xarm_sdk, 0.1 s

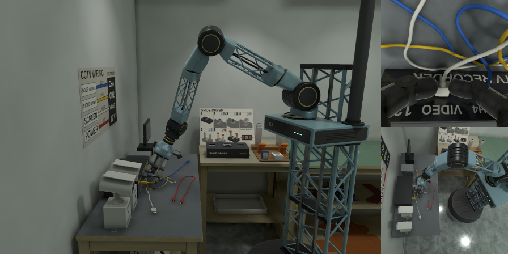R 720 -295 53, 46 -9 -88, 28 96 5, 13, tips 0 -21 159, 30 94 176, 0 15 161, -30 94 176. Camera 1002 1164 611, -31 -93 -21, -95 32 1
arm.set_servo_cartesian([720.4, -295.5, 52.9, 176.5, 27.9, 161.9])
arm.set_gripper_position(70)
arm.move_thumb(0.0, -20.7, 158.9)
arm.move_index(30.3, 94.0, 176.3)
arm.move_middle(0.0, 15.2, 161.2)
arm.move_ring(-30.3, 94.5, 176.1)

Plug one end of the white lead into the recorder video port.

arm.set_servo_cartesian([724.8, -296.1, 52.7, 176.0, 28.2, 161.7])
arm.set_gripper_position(0)
arm.move_thumb(0.0, -3.7, 148.9)
arm.move_index(30.3, 94.4, 176.4)
arm.move_middle(0.0, -10.8, 144.2)
arm.move_ring(-30.3, 93.5, 176.1)
